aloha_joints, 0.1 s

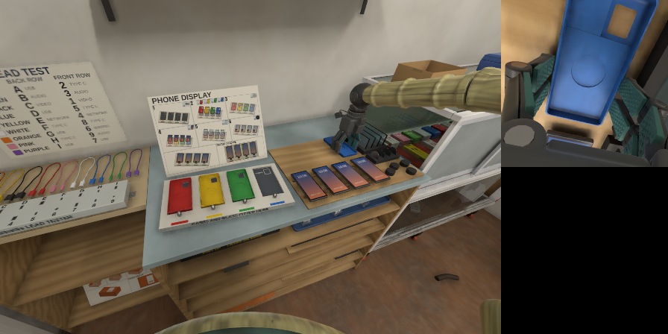R joints 120 39 39 76 -58 -69 1, 883 -413 880, 0 0 -100, 32 -95 0, 79. Torso joints 533. Base. Camera 135 0 1391, 76 1 -65, 1 -100 0
[2.103, 0.688, 0.672, 1.321, -1.009, -1.199, 0.011, 0.70, 0.533, 0.000, 0.000, 0.000]

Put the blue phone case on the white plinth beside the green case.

[2.101, 0.687, 0.672, 1.319, -1.008, -1.198, 0.010, 0.62, 0.533, 0.000, 0.000, 0.000]
